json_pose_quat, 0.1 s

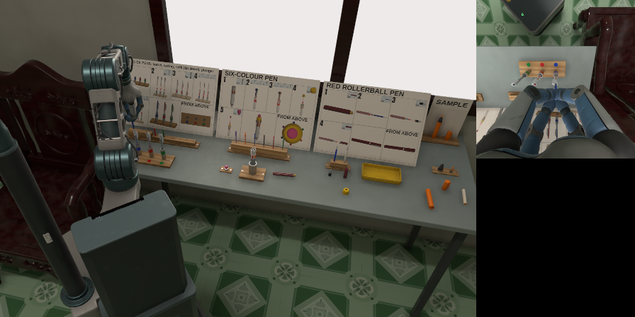R 555 -206 212, 0 0 -100, 100 4 0, 0, tips 0 -9 158, 10 0 157, 0 10 158, -9 0 158. Base. Camera -787 61 1181, 64 -36 -68, -49 -87 -1
{"arm": {"position": [0.555, -0.206, 0.212], "rotation": [0.002, -0.692, -0.722, 0.000], "gripper": 0.000, "thumb": [0.000, -0.009, 0.158], "index": [0.010, 0.000, 0.157], "middle": [0.000, 0.010, 0.158], "ring": [-0.009, 0.000, 0.158]}, "base": [0.000, 0.000, 0.000]}

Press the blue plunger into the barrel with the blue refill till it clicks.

{"arm": {"position": [0.555, -0.206, 0.207], "thumb": [-0.001, 0.002, 0.152], "index": [-0.006, 0.001, 0.148], "middle": [-0.003, -0.010, 0.145], "ring": [0.009, 0.001, 0.146]}}
